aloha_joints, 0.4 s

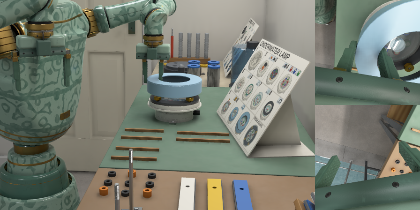R joints 120 83 -79 127 -128 145 -148, 359 -371 1037, -1 0 -100, 67 75 -1, 110. L joints 120 35 -101 117 134 -100 39, 441 121 951, 0 0 -100, 95 32 0, 39. Torso joints 232. Base. Camera 1089 -1316 1319, -39 88 -28, 91 40 0
[2.102, 0.611, -1.758, 2.034, 2.337, -1.751, 0.679, 0.36, 2.102, 1.451, -1.387, 2.217, -2.232, 2.528, -2.585, 1.00, 0.232, 0.000, 0.000, 0.000]

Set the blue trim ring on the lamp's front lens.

[2.093, 0.616, -1.757, 2.040, 2.319, -1.742, 0.679, 0.23, 2.102, 1.452, -1.386, 2.217, -2.231, 2.526, -2.585, 1.00, 0.232, 0.000, 0.000, 0.000]
